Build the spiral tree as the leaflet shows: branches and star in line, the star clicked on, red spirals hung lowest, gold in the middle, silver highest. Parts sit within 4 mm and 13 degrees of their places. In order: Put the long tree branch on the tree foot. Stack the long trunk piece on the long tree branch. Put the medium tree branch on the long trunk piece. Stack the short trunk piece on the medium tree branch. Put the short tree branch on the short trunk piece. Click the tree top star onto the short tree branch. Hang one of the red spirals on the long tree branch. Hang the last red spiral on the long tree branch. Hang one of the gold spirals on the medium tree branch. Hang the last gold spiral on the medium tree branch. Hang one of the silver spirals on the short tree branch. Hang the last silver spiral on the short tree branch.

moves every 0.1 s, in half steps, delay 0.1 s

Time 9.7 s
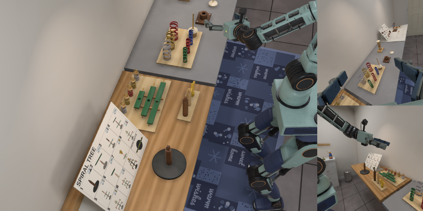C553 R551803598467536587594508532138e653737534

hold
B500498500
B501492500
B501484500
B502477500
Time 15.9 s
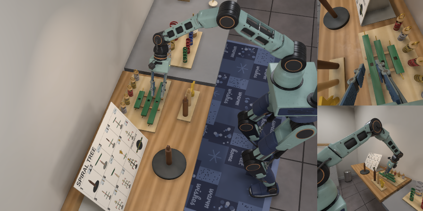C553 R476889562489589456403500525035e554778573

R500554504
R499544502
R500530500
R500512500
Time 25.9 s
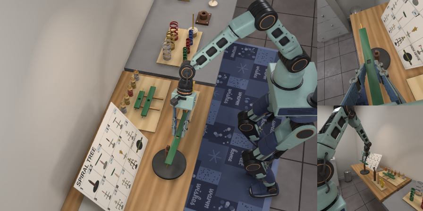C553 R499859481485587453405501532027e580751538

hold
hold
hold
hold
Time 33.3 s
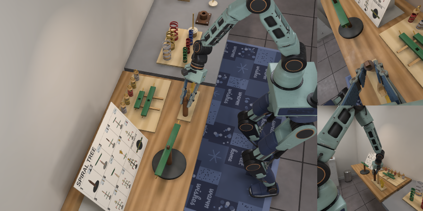C553 R511881541472586457416500554026e580749564

hold
R500484500
R500466500
R501450498
R500440496
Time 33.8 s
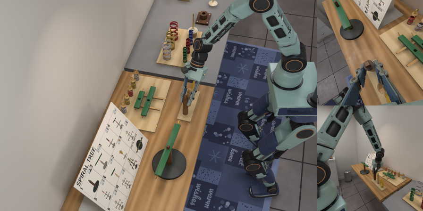C553 R511874541472586457416500554026e585746562

R495422485
R492404471
R490398453500502500500
R486406438
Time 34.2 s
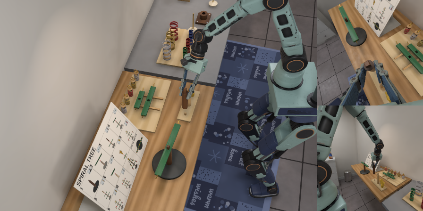C553 R509855535472586457417500555026e597740557

R479418423498502499500
R473430410
R469446400
R466460396
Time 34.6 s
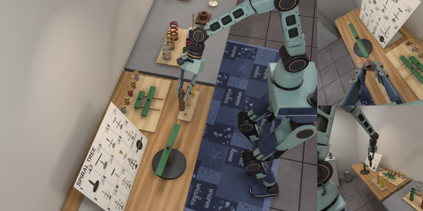C553 R504839516472586458417501556026e601739552

R461472392497502501500
R457484391
R452494393499502502500
R450504399499502502500
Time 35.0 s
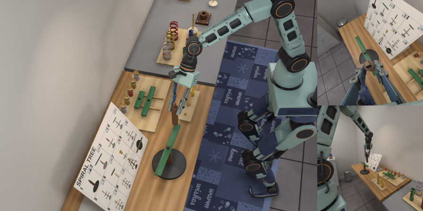C553 R494835493472586458418501557026e593743544

R448514402497502501500e450536442
R450520414497502501500e456540431
R461518435e467536446
R472514457e478526463
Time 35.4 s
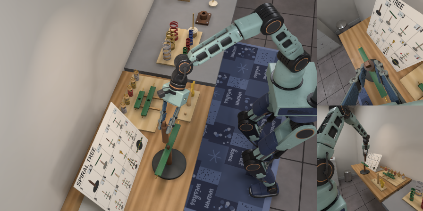C553 R484839474472586458418501557026e583751531

R486506482
hold
hold
R499500502
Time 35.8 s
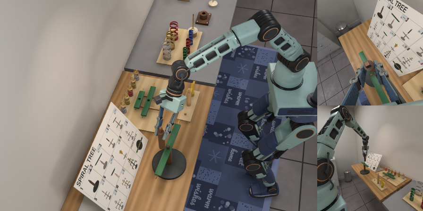C553 R482839471471586458418501558026e582752528

hold
hold
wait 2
R517502507
R534506513
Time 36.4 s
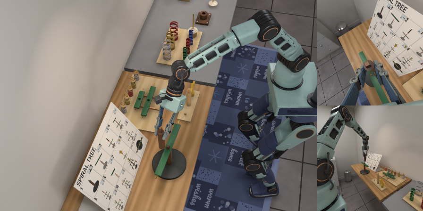C553 R482840472471586458418501558026e582752529

R532510512
R522518509
R509524504
R502520501
